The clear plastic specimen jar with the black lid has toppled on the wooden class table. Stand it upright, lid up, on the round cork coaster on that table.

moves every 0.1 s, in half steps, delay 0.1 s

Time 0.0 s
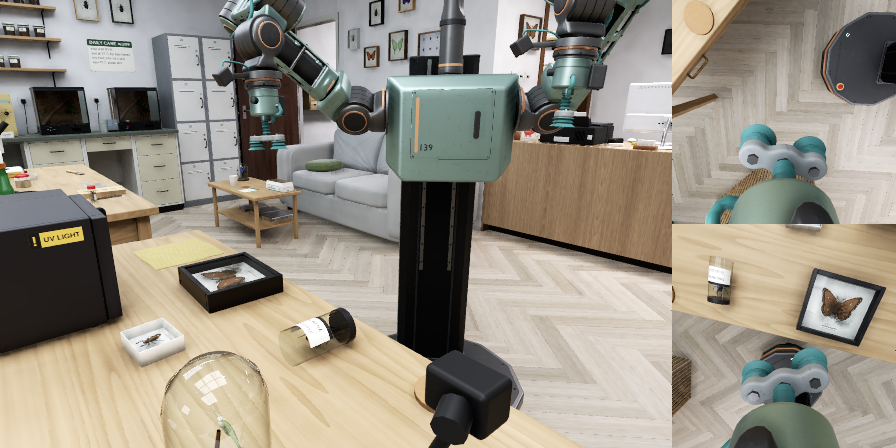C516 R471518455504599491409507541040e451450526 L595508438492600496532506594040e651433491

hold
R500500500 L500498500
Re496496498 L500490500e500490500
R500502500e493490497 L500482500e500480500
Re492486495 L500474500e500474500
Re490484495 L501468502e500468500
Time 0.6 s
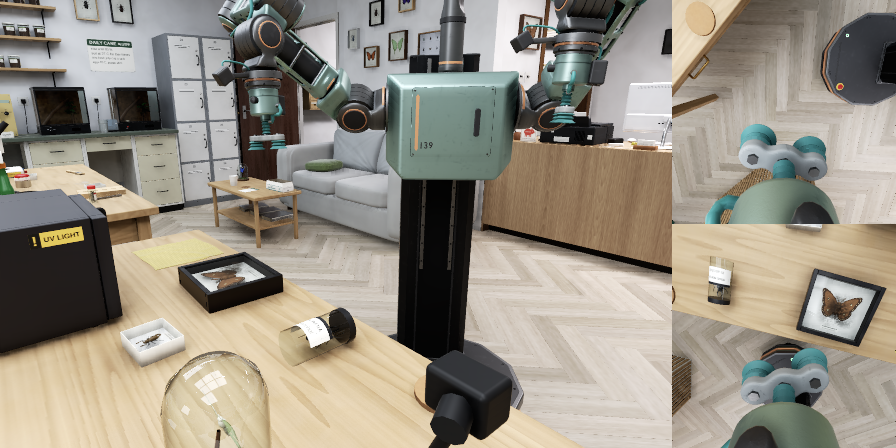C516 R471518454504599491409507541040e450449526 L595506438492600496532506594040e651431491

Re490480495 L500464500e502464499
Re491478494 L500464500e501462497
Re491480494 L500466500e500464500
Re491482494 L500468500e500468500
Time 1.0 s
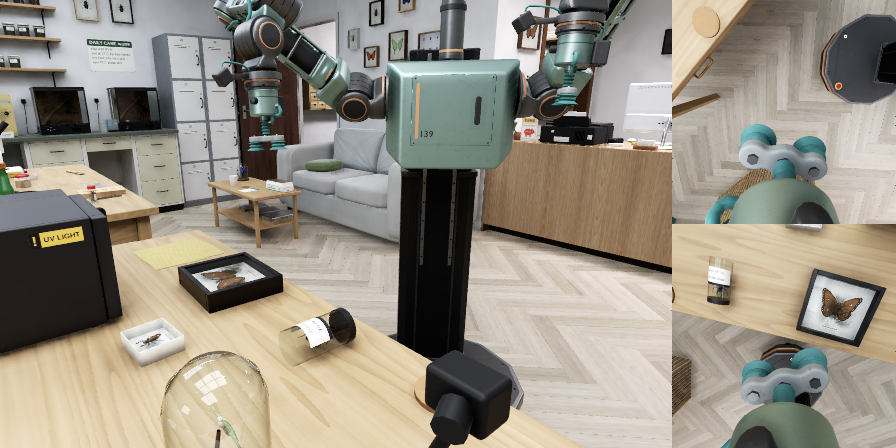C516 R471518454504599491409507541040e448444524 L595499438492600496532506594040e651424491

R500498500e494486494 L500472500e500474500
Re495490496 L500480500e500480500
L501490502e500490500
hold
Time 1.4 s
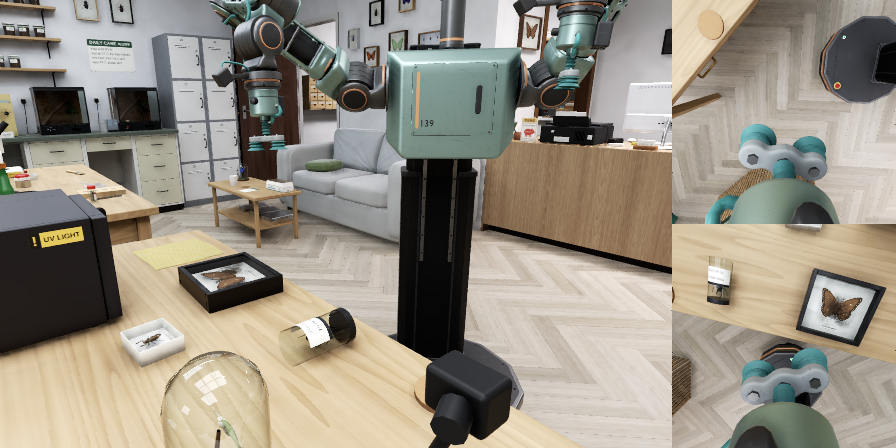C516 R471518454504599491409507541040e447441523 L595493438492600496532506594040e651418491

hold
hold
R505502497498492504500
R512506492495482508500
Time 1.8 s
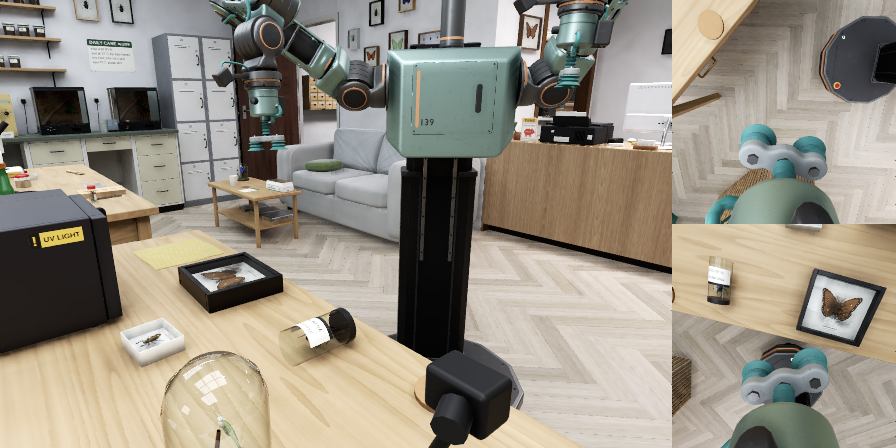C516 R471518454504599490409507540040e447441523 L595493438492600496532506594040e651417491

R517508486492472510500
R520510483491468513500
R521514484491466513500
R521516484491466513500
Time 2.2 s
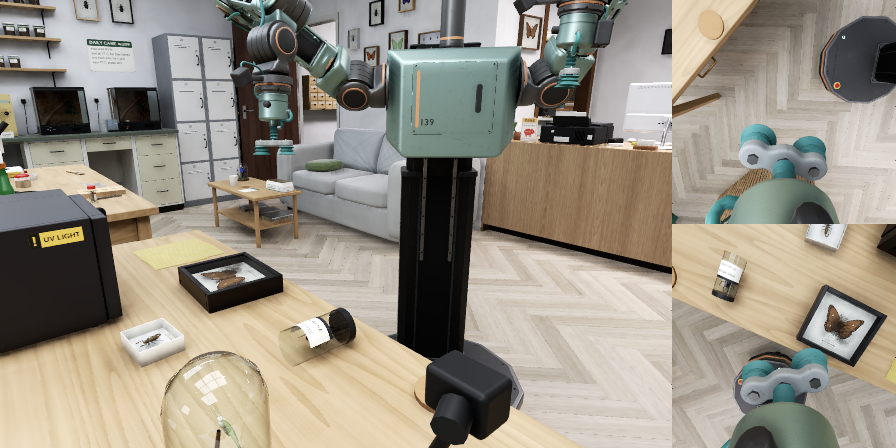C516 R475520451498599485402501520040e449440520 L595493438492600496532506594040e651417491

R521514482489466512500
R521516482489466512500
R522516483490466514500
R524518482490466514500
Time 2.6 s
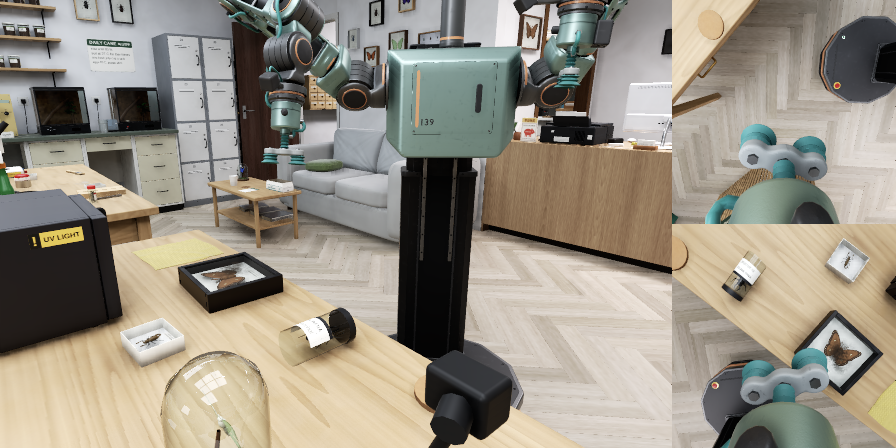C516 R480524447494597477401492494040e452439517 L595493438492600496532506594040e651417491

R524518482489466512500
R524520482489466512500
R524520482486468511500
R524520482484468512500
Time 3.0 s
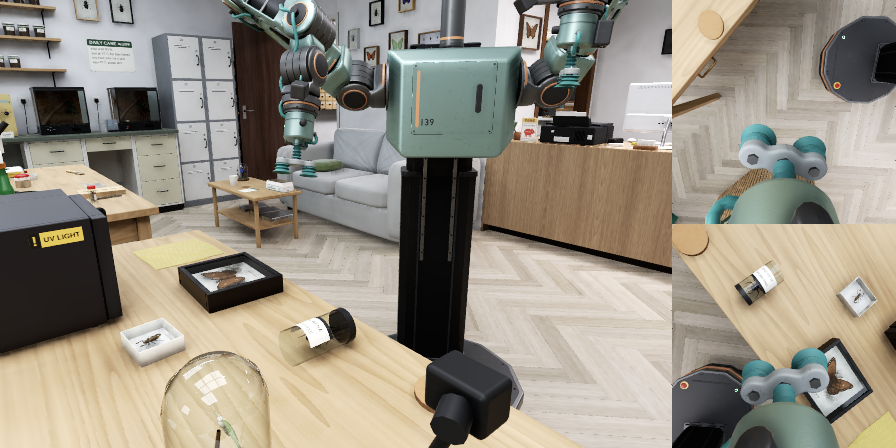C516 R485528443491594467407481470040e454439513 L595493438492600496532506594040e651417491

R524522482484468512500
R525524479484468512500
R525526479483470514500
R526528481480470513500
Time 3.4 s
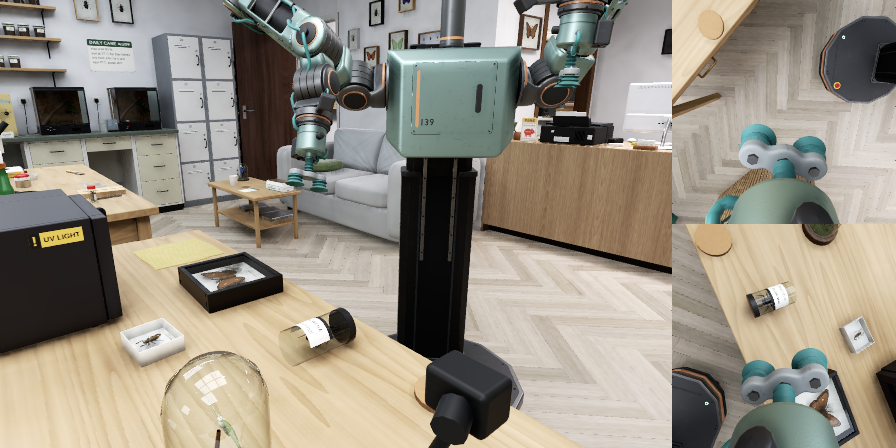C516 R491533439492588454419468452040e456441509 L595493438492600496532506594040e651417491

R528528480478472514500
R528528480476474515500
R529530479474476515500
R529532479471480514500e499544469
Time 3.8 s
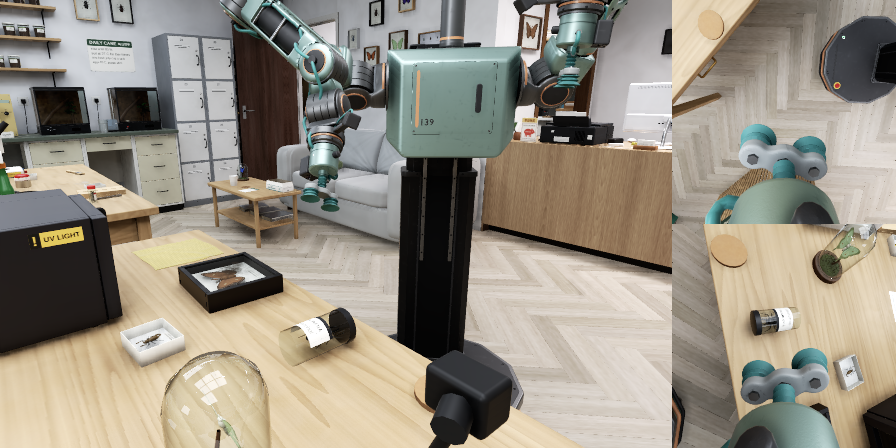C516 R497539435494578438434450444040e457446504 L595493438492600496532506594040e651417491

R528536477470484517500
R528538477469488518500
R528536477468492521500
R528536480469496522500
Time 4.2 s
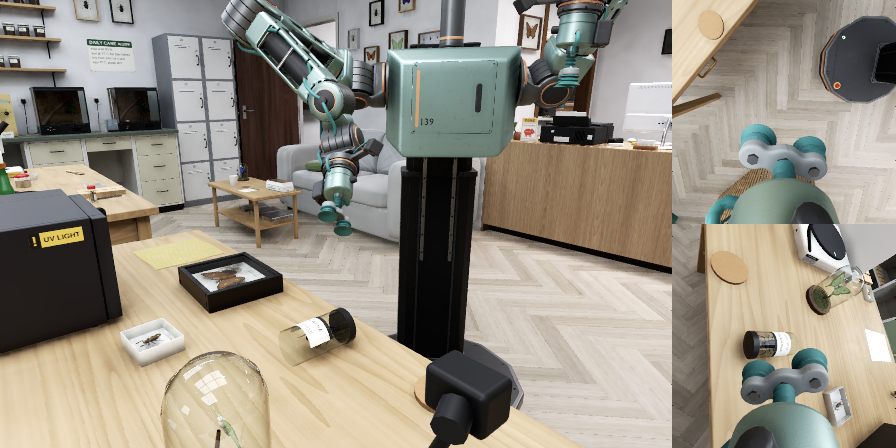C516 R503547430492562422448431451040e460455495 L595493438492600496532506594040e651417491

R526538481470502524500
R526538481473508524500
R527536483477512527500
R526534485477514527500e496688486
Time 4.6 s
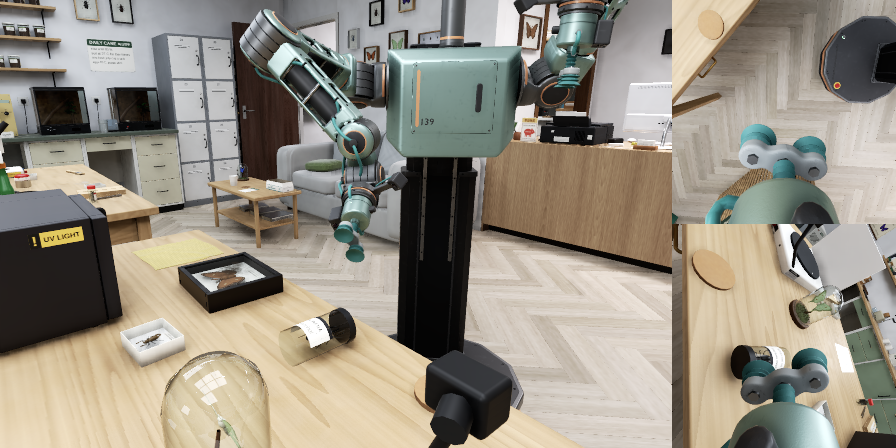C516 R509555425480542411461414468040e470469483 L595493438492600496532506594040e651417491

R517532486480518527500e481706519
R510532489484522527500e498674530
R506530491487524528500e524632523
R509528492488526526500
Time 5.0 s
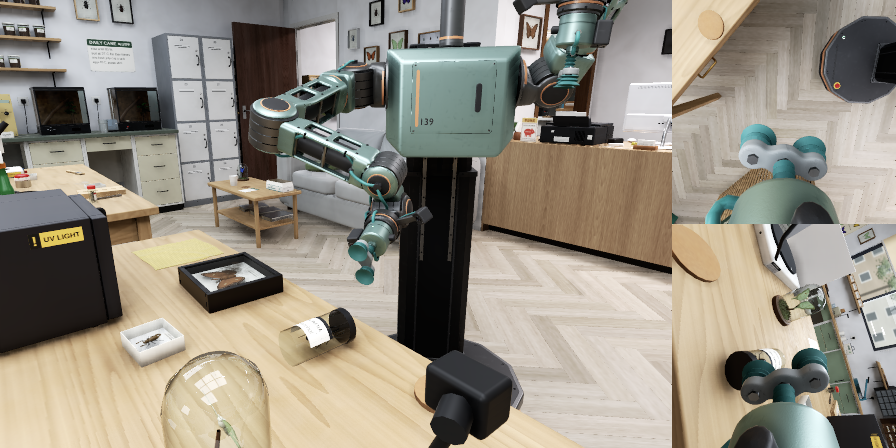C516 R512562422461524411476404484040e470508484 L595492438492600496532506594040e651417491

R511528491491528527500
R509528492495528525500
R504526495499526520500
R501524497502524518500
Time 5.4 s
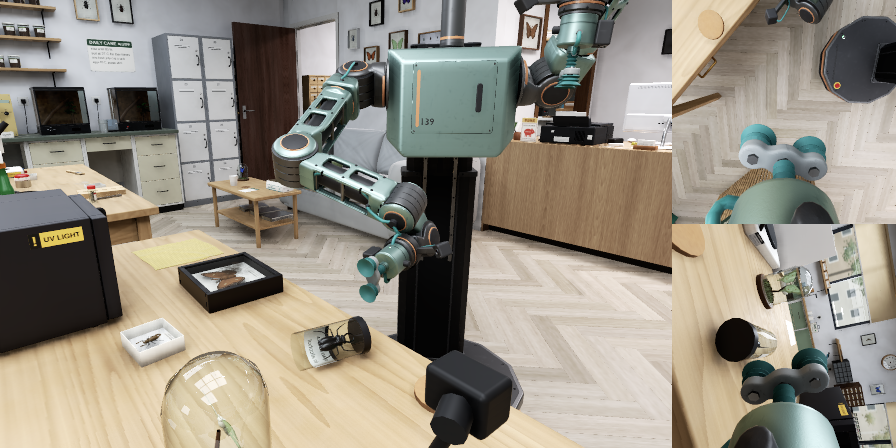C516 R514569420440511421493401492040e480527486 L595493438492600496532506594040e651417491

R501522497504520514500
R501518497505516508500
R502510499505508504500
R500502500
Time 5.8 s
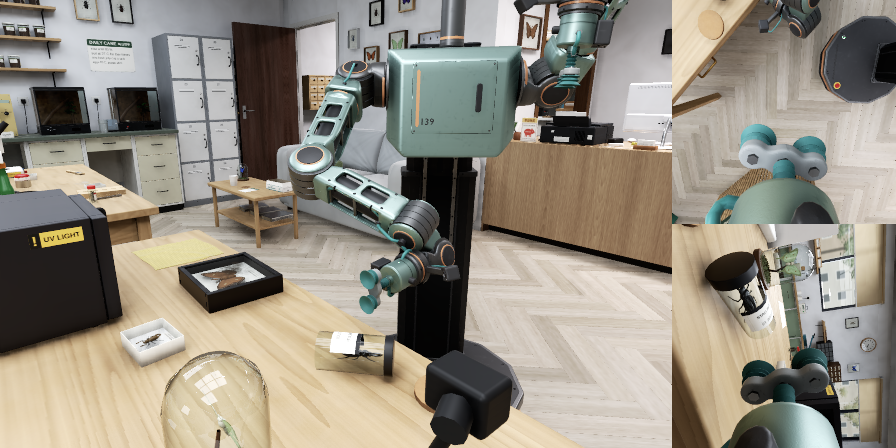C516 R514573419428507431500401489040e489533486 L595493438492600496532506594040e651417491

hold
hold
R494482499498494501500 L489500490506496506500
R489462498496486500500 L476502482511492514500
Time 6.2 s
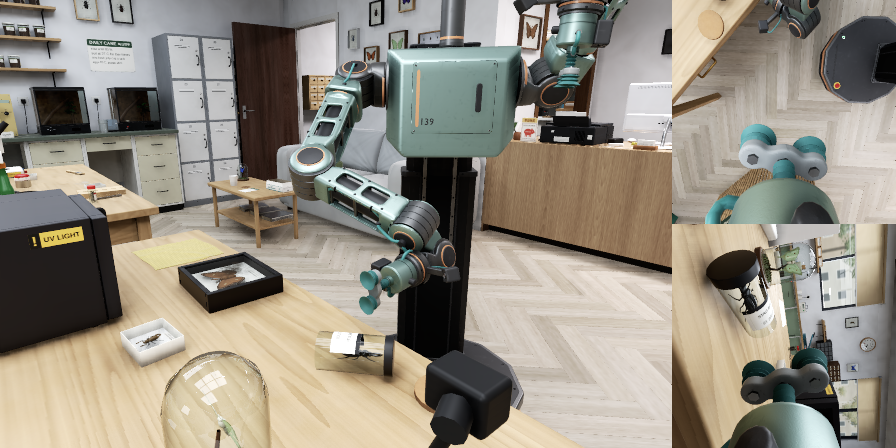C516 R514573419429508430501401489040e489534486 L595492438491600497532506595040e651417491

R479446497499480498500 L463506476517488520500
R475438497503476498500 L458506472520486523500
R472434497505474497500 L454504470521486525500
R470436498508476497500 L454504470521484525500
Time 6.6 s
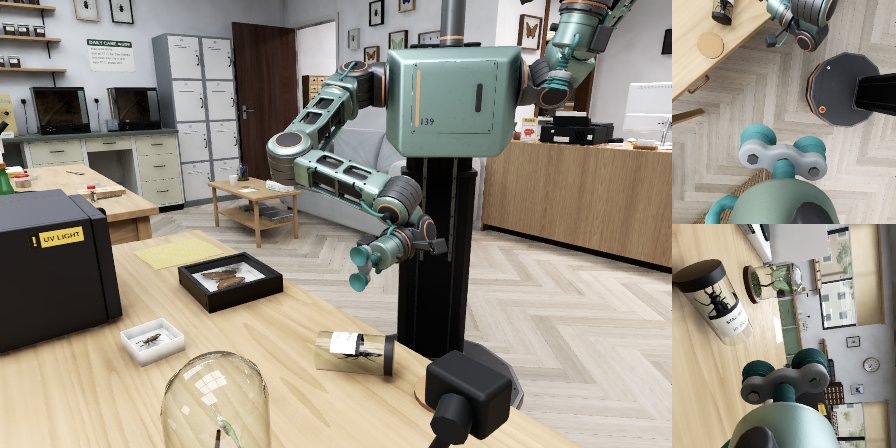C516 R509560419441508420501401489040e478526486 L587494432476597508523497597040e651423483

R468438499512478497500 L457506470521484525500
R466438498516478495500 L457506470522484526500
R461436499518482495500 L454504470522484526500
R460434500519486497500e439414527 L456504469521486525500
